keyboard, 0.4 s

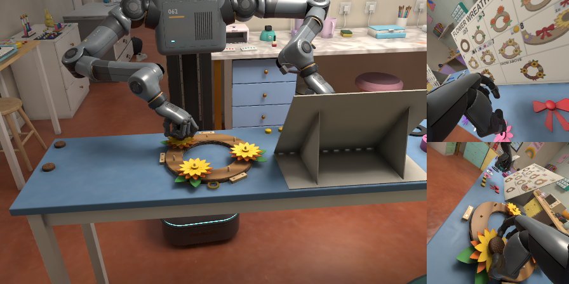R -119 561 1012, 0 100 -1, 97 -1 -24, 18, tips 17 22 107, 26 68 108, 6 45 64, -14 42 57. L 344 516 1085, 0 100 0, -70 0 71, 12, tips 17 -26 107, 26 -66 109, 6 -43 75, -13 -41 67. Base. Camera 603, -1 49 87, 100 2 0

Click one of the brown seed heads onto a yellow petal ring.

R> f5 w1 x15 thumb 1 1 0
